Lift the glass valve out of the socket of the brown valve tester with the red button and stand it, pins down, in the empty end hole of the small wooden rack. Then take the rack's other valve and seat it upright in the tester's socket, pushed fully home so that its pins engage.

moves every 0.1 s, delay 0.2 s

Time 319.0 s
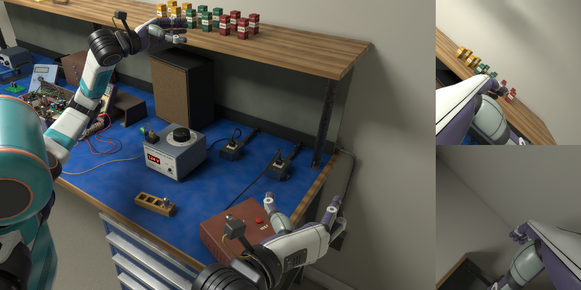C534 R538602357518504598598493482093t515490622i521603619m504605623r487605619l472601598e475667273 L475567490599508506505514401093t515510622i521397619m504395623r487394619l472398598e388633492

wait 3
Re497499499 Le504503499
Re495498499 Le506505499
Re494497498 Le506505498
R499501500e493497498 Le506505498
Re492496498 Le506505497
Re492495498 L500501500e505505496
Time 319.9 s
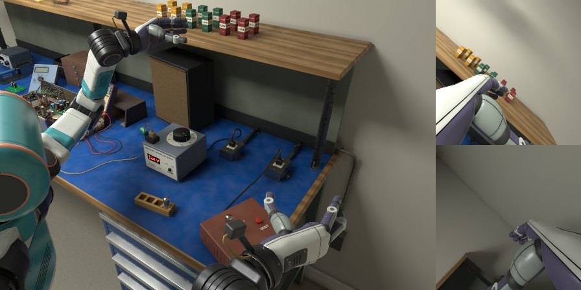C534 R538602357518504598598493482093t515490622i521603619m504605623r487605619l472601598e473666272 L475567490599508506505514401093t515510622i521397619m504395623r487394619l472398598e391635491

Re491493498 Le505506495
Re490492498 Le505505494
Re489492498 Le503505494
Re488491497 Le502504493
Re488490497 Le501504492
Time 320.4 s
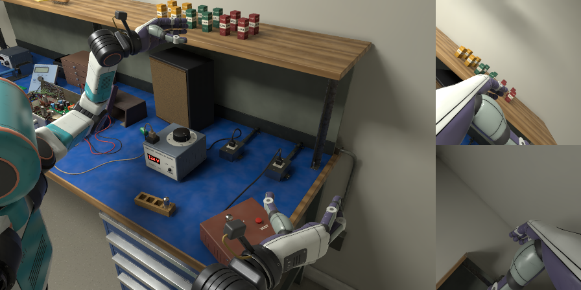C534 R538602357518504598598493482093t515490622i521603619m504605623r487605619l472601598e467662271 L475567490599508506505514401093t515510622i521397619m504395623r487394619l472398598e394637488

Re488490498 Le500504491
Re488490498 Le499503490
Re488489498 Le498503490
Re488488498 L499500500e497502489
Re488488498 Le496502489
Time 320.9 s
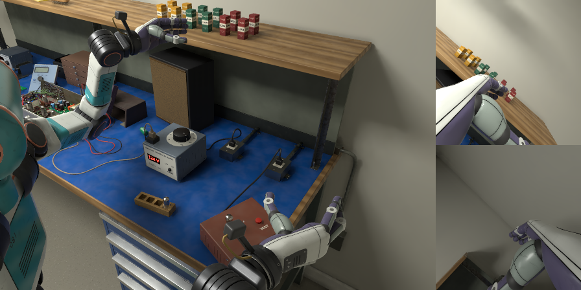C534 R538602357518504598598493482093t515490622i521603619m504605623r487605619l472601598e461656270 L475567490599508506505514401093t515510622i521397619m504395623r487394619l472398598e394639483

R500500500e489488498 Le496501488
Re490488499 L500500500e495501488
Re490487499 Le494500488
R499499500e490486499 Le493499487
Re490486498 Le492498487
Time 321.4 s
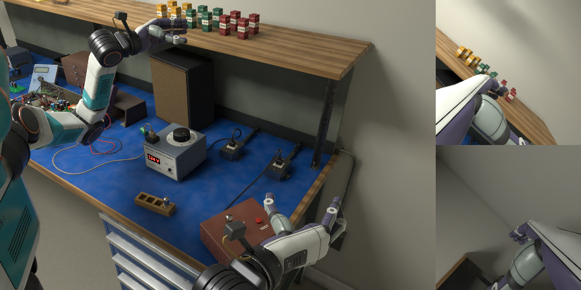C534 R538602357518504598598493482093t515490622i521603619m504605623r487605619l472601598e455649269 L475567490599508506505514401093t515510622i521397619m504395623r487394619l472398598e391640477

Re490486498 Le492498487
Re491486498 Le492498486
Re491485498 Le492497486
Re491485499 Le491496486
R500499500e493487499 Le492496488
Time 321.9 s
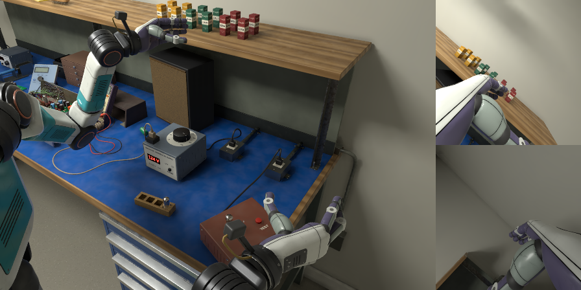C534 R538602357518504598598493482093t515490622i521603619m504605623r487605619l472601598e450641268 L475567490599508506505514401093t515510622i521397619m504395623r487394619l472398598e387638469

Re495489499 L500499500e493496490
Re496491499 Le495496492
Re496493499 Le496497494
hold
Re498496500 Le498498496
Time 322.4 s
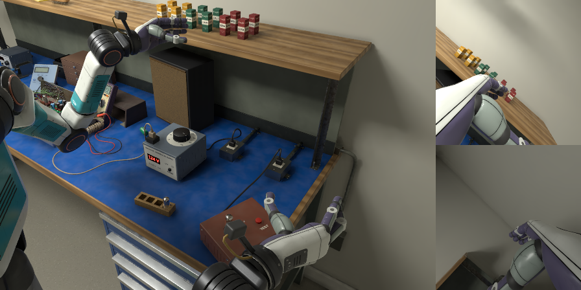C534 R538602357518504598598493482093t515490622i521603619m504605623r487605619l472601598e447635267 L475567490599508506505514401093t515510622i521397619m504395623r487394619l472398598e383636464

hold
hold
hold
hold
hold
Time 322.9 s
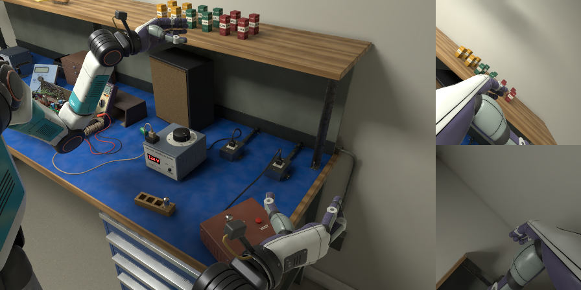C534 R538602357518504598598493482093t515490622i521603619m504605623r487605619l472601598e446634267 L475567490599508506505514401093t515510622i521397619m504395623r487394619l472398598e383636463

Lr500502501
Li501500500m501500500r500521503l500508504
Li502500500m502500500r500546496l502530507
Li502500500r503564471l507557493
R499499500 Lr504552458l510557472
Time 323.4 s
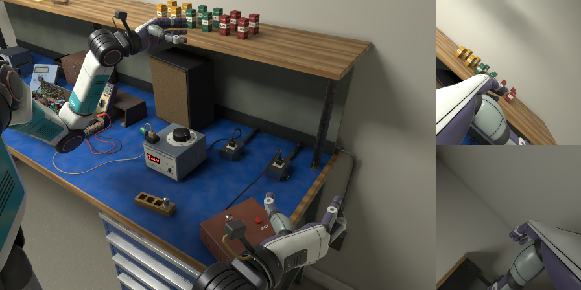C534 R538602357518504598598493482093t515490622i521603619m504605623r487605619l472601598e446634267 L475567490599508506505514401093t515510622i522397619m505395623r487417623l472409603e383636463

Lr503527467
Lr501507485l505514477
Lr500501497l502504490
L499500499t500498500i500502501m500502500r500501495l502502494
L501504497t500494500i500505502m500506500
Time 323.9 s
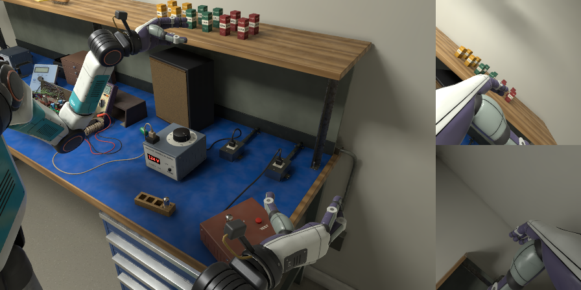C534 R538602357518504598598493482093t515490622i521603619m504605623r487605619l472601598e446634267 L475567490599508506505514401093t515510622i523397619m506395623r491468582l482468573e383636463

R499499499 L503509493500500501500t500491500i500507502m500509500
L509517488499501503500t500490500i500509502m500510500
R501500500 L514526483499501504500t500489500i500510502m500511500
R501500500 L518533477499502505500t500489500m500511500e499512484
L518537473499502505500t500489500i500508501m500511500e498513482
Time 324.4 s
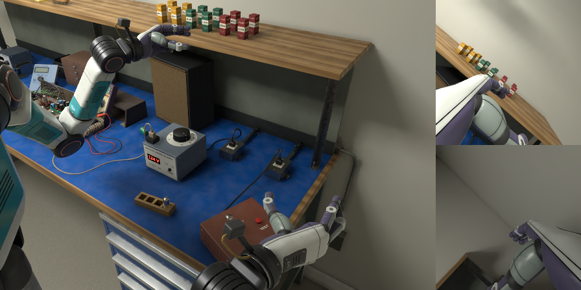C534 R538602357518504598598493482093t515490622i521603619m504605623r487605619l472601598e446634267 L478575485599512505503513401076t515498622i523407622m506407623r491469579l482468570e383640459

R499499499 L516538472499502505500t500492500i500509501m500511500
R499499500 L515539472499502506500t500494500m500505500
L514539471499502506500t500495500i500505500m500505500e498513478
L514538469499502506500t500496500e498512478
L513538468498502506500t500501500e499511477
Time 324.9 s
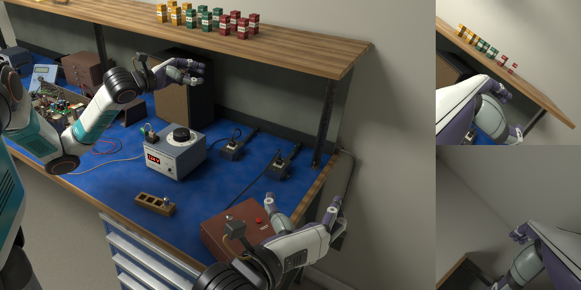C534 R538602357518504598598493482093t515490622i521603619m504605623r487605619l472601598e446634267 L488597470597523501499511401051t515485622i523419623m506420623r491469579l482468570e382648447

L511538468498502507500t499500500i500503500
L510538467499503507500t500502500i500501500
L509537466499503506500t501490498i500506500m500506499r500500497l500500499
L507536466499502506500t500499500i500501500m501500500r500500499l500499501e496509475
L506536464498502506500t500495499i500502500m500502499l500499501e496507477
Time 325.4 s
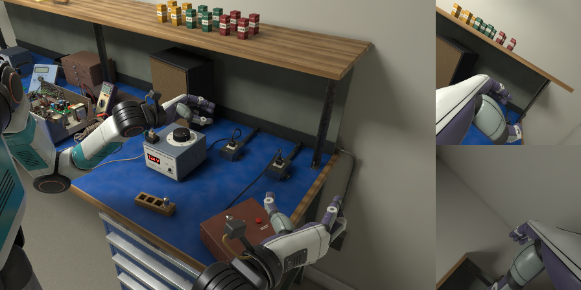C534 R538602357518504598598493482093t515490622i521603619m504605623r487605619l472601598e446634267 L494618451594534497494508401045t515483622i523422623m506424623r491469578l482468570e381654433

L505536464498502507500t499503500i500499500m500497500e496506476
L503534463499502507500e495505475
L501534462499503507500e495503487
L500533461498503506500e496502495
L499532462498502506500e499500499
